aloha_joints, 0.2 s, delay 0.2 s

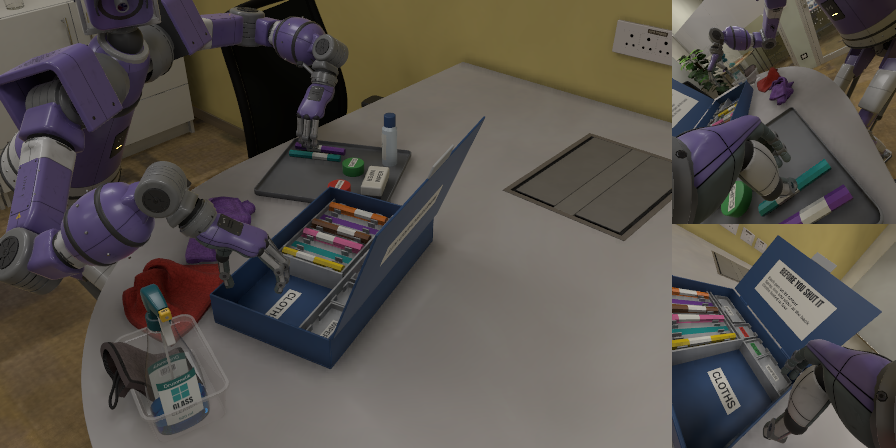R joints 51 56 3 113 61 -80 4, 522 -346 133, 8 2 -100, 96 26 8, 72, tips 15 3 124, 21 90 126, 4 91 125, -13 91 121. L joints 56 77 -29 110 113 -77 -70, 382 288 61, -5 -1 -100, 5 100 -2, 24, tips 15 -27 124, 21 -66 125, 4 -66 125, -12 -67 121. Torso joints 319. Base. Camera 966 -1146 847, -28 78 -56, 95 32 -4
[0.983, 1.341, -0.506, 1.917, 1.976, -1.352, -1.229, 0.25, 0.015, -0.027, 0.124, 0.021, -0.066, 0.125, 0.004, -0.066, 0.125, -0.012, -0.067, 0.121, 0.898, 0.975, 0.055, 1.965, 1.073, -1.402, 0.070, 0.75, 0.015, 0.003, 0.124, 0.021, 0.090, 0.126, 0.004, 0.091, 0.125, -0.013, 0.091, 0.121, 0.319, 0.000, 0.000, 0.000]

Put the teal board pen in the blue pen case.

[0.930, 1.307, -0.535, 1.878, 1.928, -1.307, -1.286, 0.25, 0.015, -0.028, 0.124, 0.021, -0.066, 0.125, 0.004, -0.066, 0.125, -0.012, -0.067, 0.121, 0.898, 0.975, 0.054, 1.965, 1.073, -1.403, 0.070, 0.75, 0.015, 0.003, 0.124, 0.021, 0.090, 0.126, 0.004, 0.090, 0.125, -0.013, 0.091, 0.121, 0.319, 0.000, 0.000, 0.000]
